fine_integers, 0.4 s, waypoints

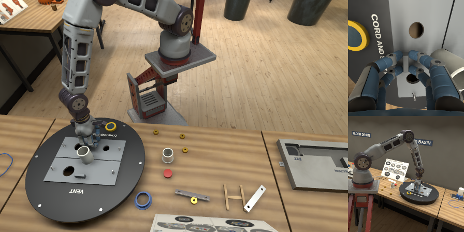R 367 -541 86, 4 -2 -100, 83 -56 5, 10, tips 19 -13 146, 18 13 147, -18 12 147, -18 -14 146. Base. Camera 968 -509 836, -55 36 -75, 52 85 3
36697,-54138,8578,27384,14610,394,980,1889,-1326,14599,1842,1254,14686,-1842,1196,14705,-1842,-1397,14621,0,0,0

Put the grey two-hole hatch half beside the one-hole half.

36694,-54137,8523,27389,14614,413,2709,1888,-2116,14567,1842,2130,14565,-1842,2122,14585,-1842,-2072,14599,-3,-4,-1
